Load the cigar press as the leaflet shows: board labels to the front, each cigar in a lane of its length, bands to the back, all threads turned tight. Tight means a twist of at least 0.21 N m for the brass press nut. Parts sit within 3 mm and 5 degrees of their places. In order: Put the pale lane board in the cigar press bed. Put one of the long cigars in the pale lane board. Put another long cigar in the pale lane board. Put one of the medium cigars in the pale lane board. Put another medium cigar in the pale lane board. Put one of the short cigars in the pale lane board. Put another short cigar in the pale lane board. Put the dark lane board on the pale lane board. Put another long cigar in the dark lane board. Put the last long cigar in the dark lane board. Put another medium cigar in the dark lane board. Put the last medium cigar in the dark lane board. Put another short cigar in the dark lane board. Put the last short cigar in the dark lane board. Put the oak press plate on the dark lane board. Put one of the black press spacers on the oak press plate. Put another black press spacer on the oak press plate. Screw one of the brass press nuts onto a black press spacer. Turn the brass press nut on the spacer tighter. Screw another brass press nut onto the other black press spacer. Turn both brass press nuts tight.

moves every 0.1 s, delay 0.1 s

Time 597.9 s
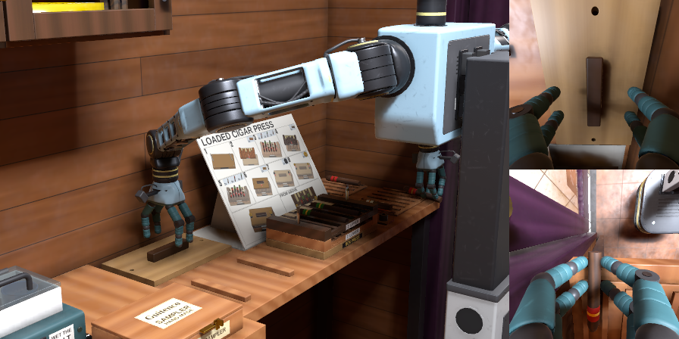C514 R629650750512599503441510420016t519485631i519516631m481516631r481484631e668540723 L447641636500600500420500559085t519551631i519449631m481450631r481551631e486556577

hold
hold
hold
hold
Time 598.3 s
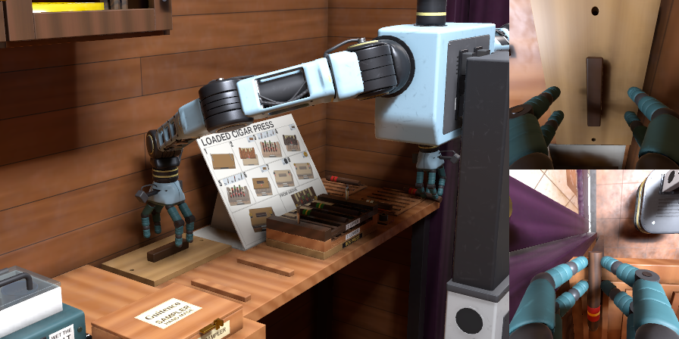C514 R629650750512599503441510420016t519485631i519516631m481517631r481484631e668540723 L447641636500600500420500559085t519551631i519449631m481450631r481551631e486556577

hold
Rm500498499
hold
hold
